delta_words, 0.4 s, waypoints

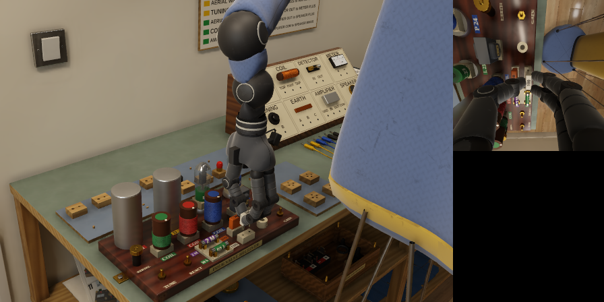R 65 573 881, 1 100 -4, 65 -4 -76, 7, tips 0 -15 176, 15 14 178, -15 14 178. Base. Camera 670, 2 44 90, 100 -4 0

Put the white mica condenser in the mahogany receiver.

R down 9 near 1 cw 1 close 7t500512495i500490496m500490497 B500500500
